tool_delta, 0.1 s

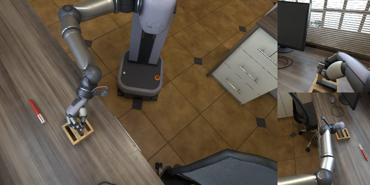R -149 630 126, 21 70 -68, -81 -26 -52, 0, tips 12 34 103, 20 42 105, 4 43 104, -8 36 47. Camera 1086, 10 91 40, 99 -11 0

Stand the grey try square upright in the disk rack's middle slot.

R498503504506499505501t505527485i495483491m501487492r500500500
